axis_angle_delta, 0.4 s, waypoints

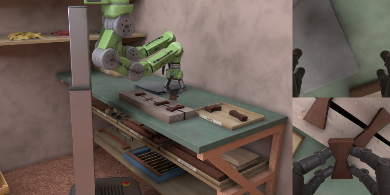R 411 -27 922, 1 -1 -100, -89 45 -1, 25, tips 18 -20 146, 18 21 146, -18 20 146, -18 -20 147. L 460 337 948, 0 0 -100, 0 -100 0, 126, tips 18 74 147, 18 -74 147, -18 -74 147, -18 74 147. Base. Camera -53 -1697 1425, 17 94 -29, 99 -17 1

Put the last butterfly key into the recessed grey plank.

right position: -9.1 6.9 -0.1; rotation: 0.03 0.02 -1.00 24.3; gripper: 1.0; thumb: 0.0 0.9 -0.3; index: 0.0 -1.3 -0.4; middle: 0.0 -1.4 -0.4; ring: 0.0 1.4 -0.4
left position: 0.0 0.0 0.0; rotation: 0.34 -0.94 0.00 0.1
base: 0.0 0.0 0.0
